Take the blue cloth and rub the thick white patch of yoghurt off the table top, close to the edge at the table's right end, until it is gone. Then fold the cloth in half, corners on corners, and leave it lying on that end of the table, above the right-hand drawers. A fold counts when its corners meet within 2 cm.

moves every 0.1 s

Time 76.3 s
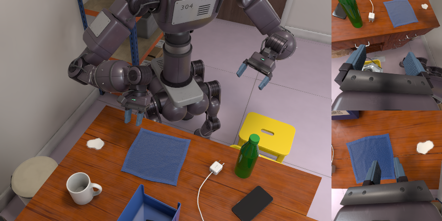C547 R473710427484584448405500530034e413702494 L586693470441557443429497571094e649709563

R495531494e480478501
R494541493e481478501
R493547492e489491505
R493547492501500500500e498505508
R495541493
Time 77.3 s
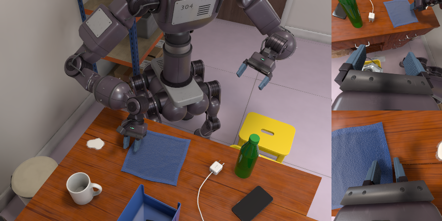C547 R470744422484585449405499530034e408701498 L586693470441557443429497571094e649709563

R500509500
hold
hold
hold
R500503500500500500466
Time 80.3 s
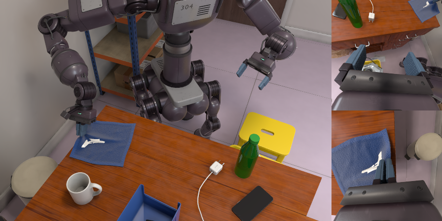C547 R417737434484585449405500530004e381670528 L586693470441557443429497571094e649709563

hold
hold
hold
R500500501
hold
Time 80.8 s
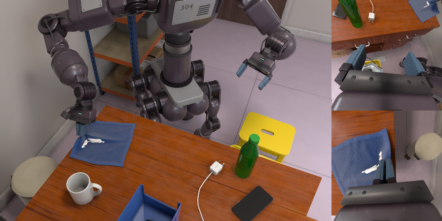C547 R417737435484585449405500530004e381670528 L586693470441557443429497571094e649709563

R500500500
hold
hold
hold
hold
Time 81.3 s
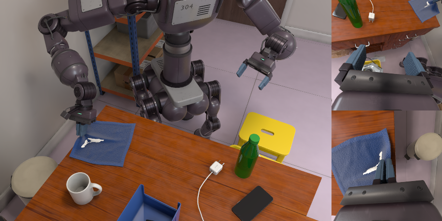C547 R417737435484585449405500530004e381670528 L586693470441557443429497571094e649709563

hold
hold
hold
hold
hold
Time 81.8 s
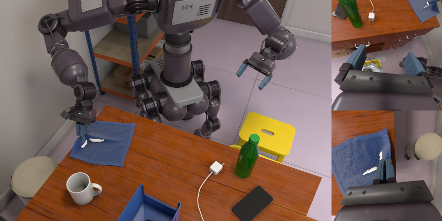C547 R417737434484585449405500530004e381670528 L586693470441557443429497571094e649709563

hold
hold
hold
hold
hold
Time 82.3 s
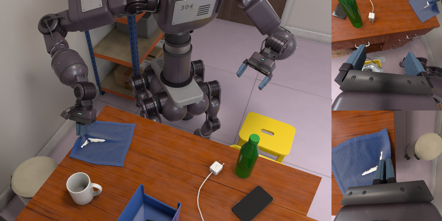C547 R417737434484585449405500530004e381670528 L586693470441557443429497571094e649709563

hold
hold
hold
hold
hold
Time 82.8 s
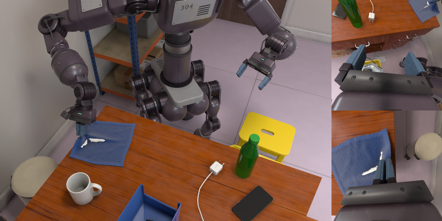C547 R417737434484585449405500530004e381670528 L586693470441557443429497571094e649709563

hold
hold
hold
hold
hold
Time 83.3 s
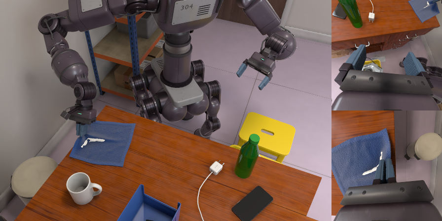C547 R417737434484585449405500530004e381670528 L586693470441557443429497571094e649709563

hold
hold
hold
hold
hold
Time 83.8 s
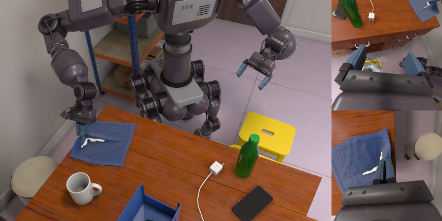C547 R417737434484585449405500530004e381670528 L586693470441557443429497571094e649709563

hold
hold
hold
hold
hold
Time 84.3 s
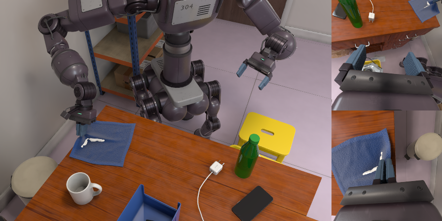C547 R417737434484585449405500530004e381670528 L586693470441557443429497571094e649709563

hold
hold
hold
hold
hold
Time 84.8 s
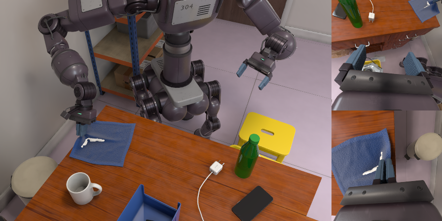C547 R417737434484585449405500530004e381670528 L586693470441557443429497571094e649709563

hold
hold
hold
hold
hold
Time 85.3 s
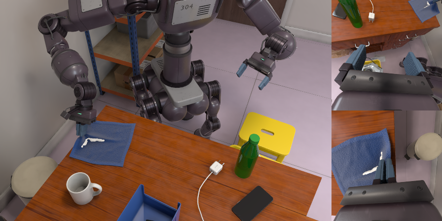C547 R417737434484585449405500530004e381670528 L586693470441557443429497571094e649709563

hold
hold
hold
R500505500
R500511500
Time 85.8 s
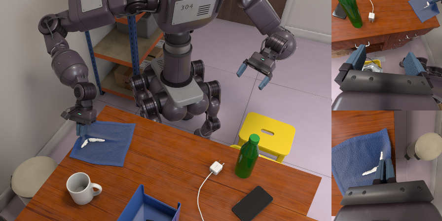C547 R417737434484585449405500530004e381670528 L586693470441557443429497571094e649709563

R500515500
R500513500500500500523
R500508500
hold
hold
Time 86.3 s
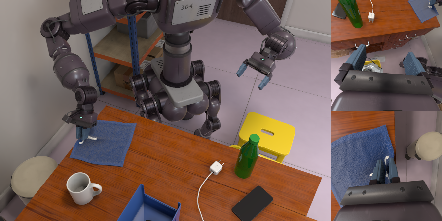C547 R417742434484585449405500530021e382674528 L586693470441557443429497571094e649709563

hold
hold
R500499500
R498492501
R496485502
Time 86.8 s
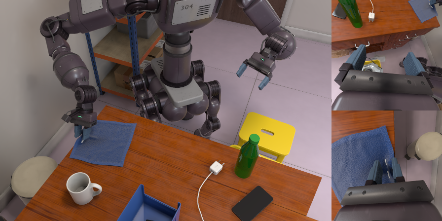C547 R416741435484585449405500530027e382673528 L586693470441557443429497571094e649709563

R499478500
R506477496e497485493
R518487489e502498484
R526502484e508512477
R523518487
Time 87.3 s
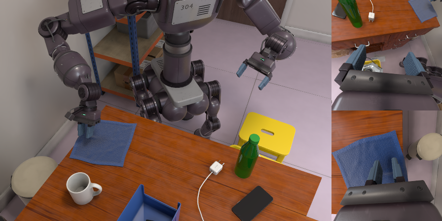C547 R423735430484585449405500530027e382671523 L586693470441557443429497571094e649709563

R512524492
R503526499
R499521497499500500500
R491513487
R484504477
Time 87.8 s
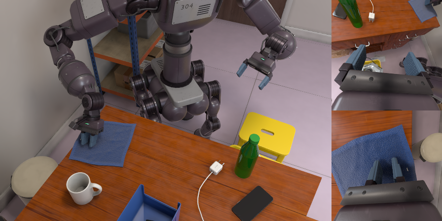C547 R423745426484584449405500530027e386680520 L586693470441557443429497571094e649709563

R489503478
R501503488
R513503508e501503500
R519503524
R518503535
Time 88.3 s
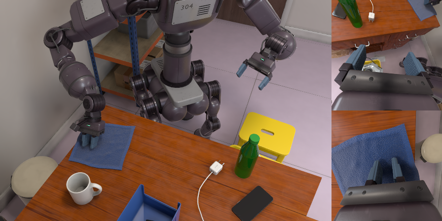C547 R427744428484584448405500530027e387680518 L586693470441557443429497571094e649709563

R513503537
R501503527
R491503513
R483503493
R478503477
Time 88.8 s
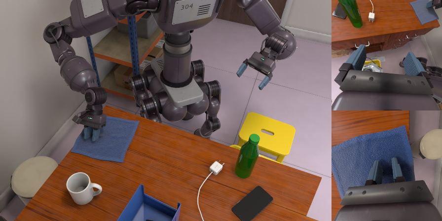C547 R425744434484584448405500530027e385679525 L586693470441557443429497571094e649709563

R479503465e503495478
R484503463
R499502471
R515502484
R527503504
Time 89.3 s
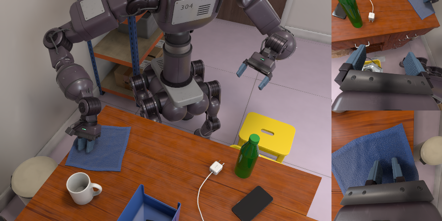C547 R424745421484584449405500530027e387679515 L586693470441557443429497571094e649709563

R531503522
R528503534
R520503537e496503519
R500503530e492493520
R481503520
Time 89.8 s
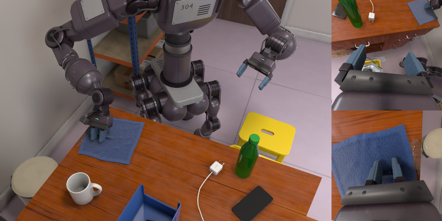C547 R432744435484584448405500530027e387682522 L586693470441557443429497571094e649709563

R468504499
R465503480
R471503464
R482503460
R502502468e509506474
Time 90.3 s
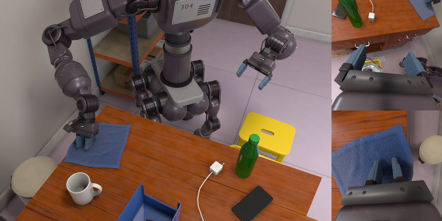C547 R420745425484584449405500530027e386677518 L586693470441557443429497571094e649709563

R519502482
R531503503
R533503519
R523503520
hold
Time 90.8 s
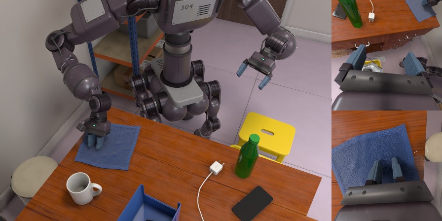C547 R432744425484584448405500530027e389683515 L586693470441557443429497571094e649709563

hold
hold
R500503501
hold
hold
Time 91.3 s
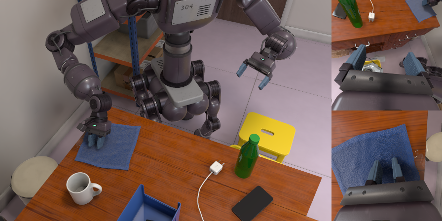C547 R432744426484584448405500530027e389683515 L586693470441557443429497571094e649709563

hold
hold
hold
hold
hold
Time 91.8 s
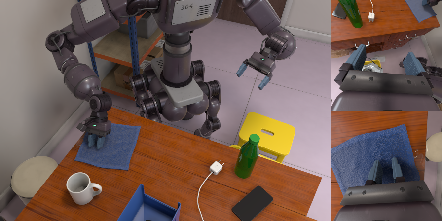C547 R432744426484584448405500530027e389683515 L586693470441557443429497571094e649709563

R509503517
R515503533
R505503541e491494525
R486504535501500500500
R470504521
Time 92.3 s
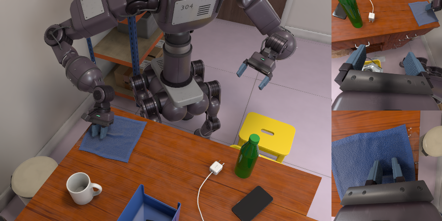C547 R432744440484584448405500530027e385680524 L586693470441557443429497571094e649709563

R464504505
R465503482
R469503462e501491479
R473503450e506496467
R480502450e509502467
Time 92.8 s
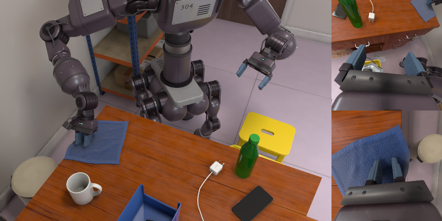C547 R417745426484585449405500530027e384674520 L586693470441557443429497571094e649709563

R497502459e512510470
R516502469e514515474
R531502484e514518481
R538502499e511518490
R536503520e504514504
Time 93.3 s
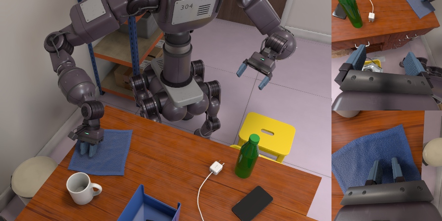C547 R426745416484585449405500530027e390680509 L586693470441557443429497571094e649709563

R529503536e498508516
R519503549e492501527
R510504552e489496531
R496504544
R483504530
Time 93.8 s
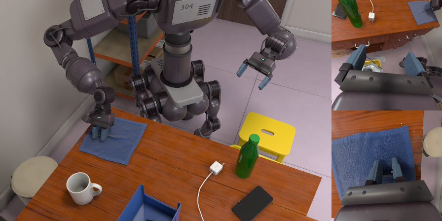C547 R434744436484584448405500530027e386680521 L586693470441557443429497571094e649709563

R474504510
R471503491
R473503472
R475503461e504495476
R479503455e507499471
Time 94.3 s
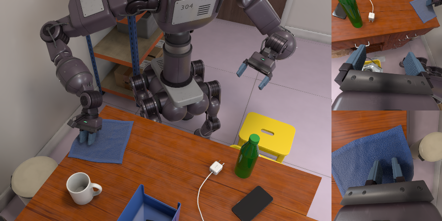C547 R421745428484584449405500530027e384674520 L586693470441557443429497571094e649709563

R484502455e509502471
R500502465
R516502480
R527502505
R528503525
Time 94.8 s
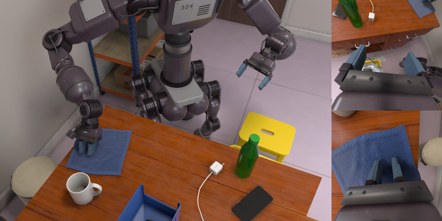C547 R426745419484584449405500530027e388678511 L586693470441557443429497571094e649709563

R524503540
R519503545
R510503544e491496526
R501504537e490491524
R489503515
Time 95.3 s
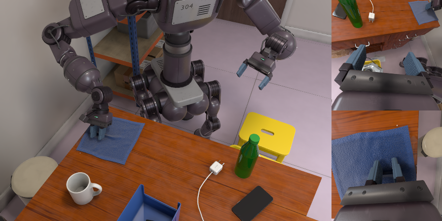C547 R431744438484584448405500530027e385677522 L586693470441557443429497571094e649709563

R481503491
R477503470
R477503459
R481502454
R488502460
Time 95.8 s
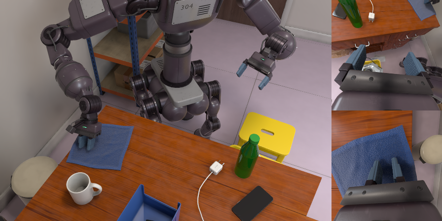C547 R422745421484585449405500530027e386675515 L586693470441557443429497571094e649709563

R503502487
R517502517e499503506
R523503538e495502518
R521503542e494502522
R513503529
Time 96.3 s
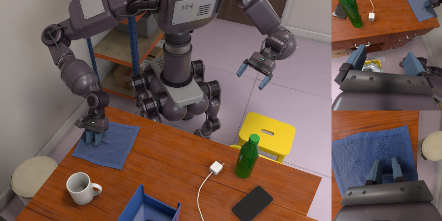C547 R430744432484584449405500530027e386677517 L586693470441557443429497571094e649709563

R505503513
hold
hold
hold
hold
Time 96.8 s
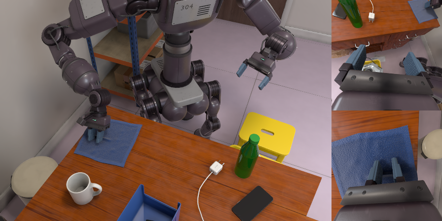C547 R430744433484584449405500530027e385677519 L586693470441557443429497571094e649709563

hold
hold
hold
R500496502
R500488502
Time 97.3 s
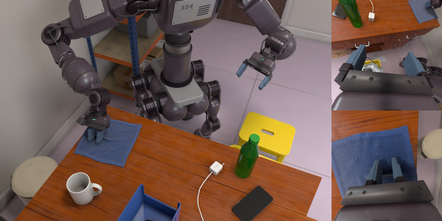C547 R430744433484584449405500530027e385676519 L586693470441557443429497571094e649709563

R502476501
R506468500
R516466500499500500500e498484491
R527470500498500501503e502492485
R538473499498500501500
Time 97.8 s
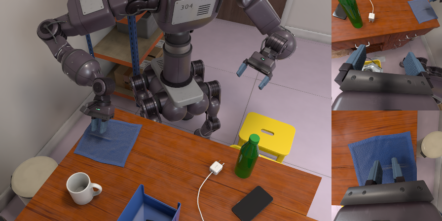C547 R438728433483583447405500530027e384669516 L586693470441557443429497571094e649709563

R544478499498500501505
R546478498497500501500
R546479500497500501500
R543479500
R539482499498500500500
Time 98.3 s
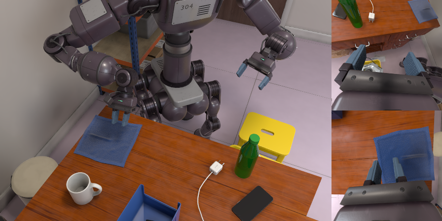C547 R461717433482581444405500530032e392678502 L586693470441557443429497571094e649709563

R530487499
R521492500499500500503
R510496500
hold
R500500500
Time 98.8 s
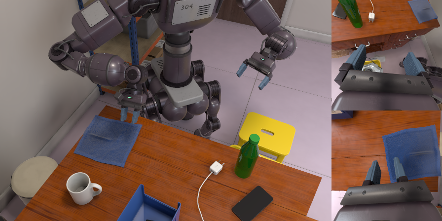C547 R468714433482580443405500530035e398682495 L586693470441557443429497571094e649709563

hold
hold
hold
hold
R499506497
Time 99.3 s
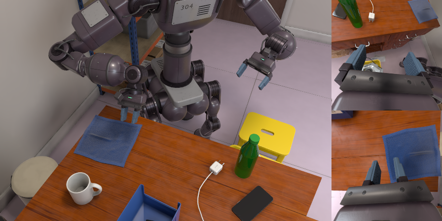C547 R468714433482580443405500530035e398682495 L586693470441557443429497571094e649709563

R499514494499499501500
R499525491498499501500
R499533488497499501500
R499538486497499500500e506514504
R499539485498498500500e506512502
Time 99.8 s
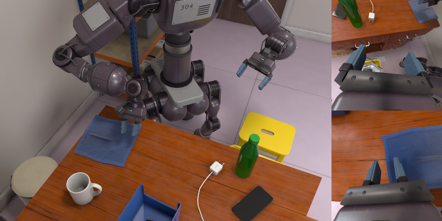C547 R468729427482578440404500529035e400688497 L586693470441557443429497571094e649709563

R500533488498499500500e504500494
R500527493e500485485
R499520496e498474479
R498520499e500474479
R499517499e502475479
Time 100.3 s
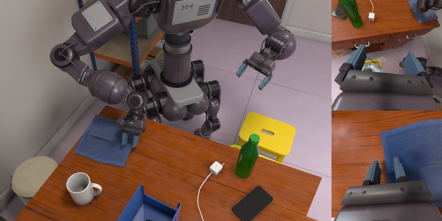C547 R468742424482577438404500528035e401681490 L586693470441557443429497571094e649709563

R499514500e504477480
R499508500e503485487
hold
R499503501
hold
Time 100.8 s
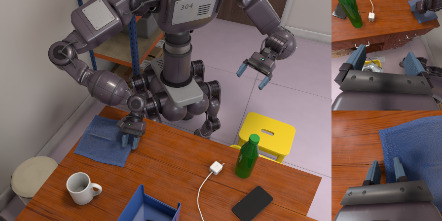C547 R468744424482577438404500528034e402675484 L586693470441557443429497571094e649709563

hold
hold
hold
hold
R500503500500500500466
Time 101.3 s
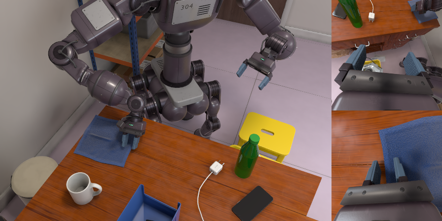C547 R468744424482577438404500528034e402675484 L586693470441557443429497571094e649709563

hold
hold
hold
hold
hold
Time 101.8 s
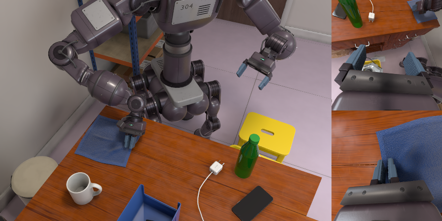C547 R468744424482576438404500528005e402675484 L586693470441557443429497571094e649709563

hold
R500503501
R503501500
R509497497
R518496493
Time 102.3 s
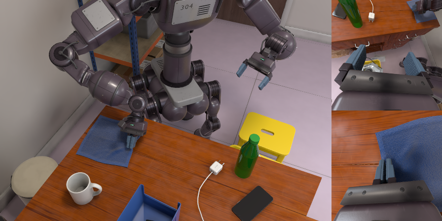C547 R470743424482577438404500528004e403676484 L586693470441557443429497571094e649709563

R527496488500501500500
R533497485500502500500
R536499484500502500500
R537500484500502500500
R538500484500502500500e535518481
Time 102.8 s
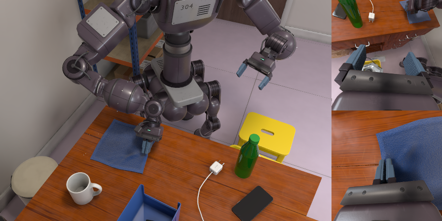C547 R487742416480577439405500531004e415686476 L586693470441557443429497571094e649709563

R538500483500502500500e536515481
R537500483500502500500e536514482
R533501486500502500500e532509483
R526500489500502499500e525499483
R516500493e516494487
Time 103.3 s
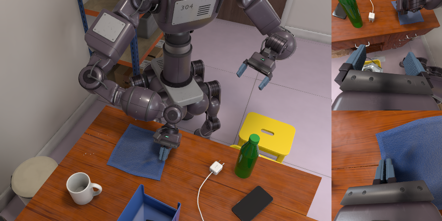C547 R503742409478577440406500534004e432691467 L586693470441557443429497571094e649709563

hold
R501501500
hold
hold
R500500500
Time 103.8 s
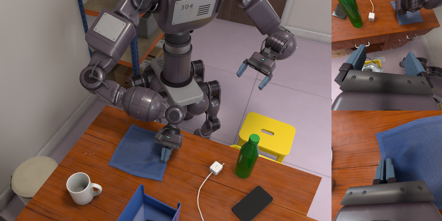C547 R504742409479577440406500534004e434690466 L586693470441557443429497571094e649709563

hold
hold
hold
hold
hold
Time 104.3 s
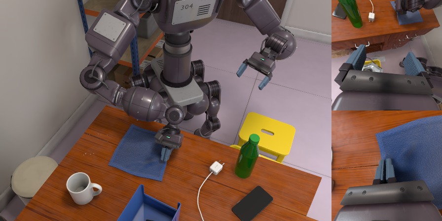C547 R504743409479577440406500534004e434690466 L586693470441557443429497571094e649709563

hold
hold
hold
hold
hold
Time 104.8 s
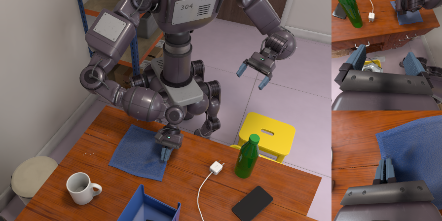C547 R504743409479577440406500534004e434690466 L586693470441557443429497571094e649709563

hold
hold
hold
hold
R495495502
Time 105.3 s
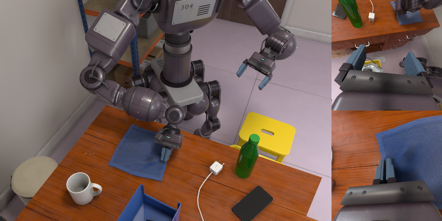C547 R504743409479577440406500534004e434690466 L586693470441557443429497571094e649709563

R490490504
R480483507
R472481510
R462485513
R456493516501500500500
